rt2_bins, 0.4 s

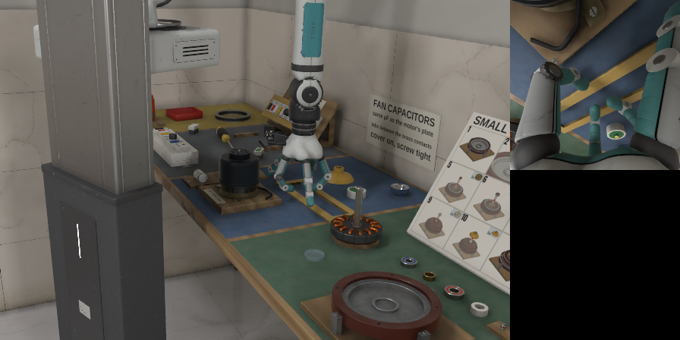R 343 -214 25, 0 0 -100, 93 -37 0, 38, tips 0 -27 133, 113 -37 129, 16 22 132, -16 22 132, -110 -35 132. Base. Camera -742 -1060 544, 69 64 -32, 68 -73 2

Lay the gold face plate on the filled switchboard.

0 129 127 126 128 128 128 193 128 128 128 128 128 128 128 128 128 128 128 128 128 128 128 128 128 128
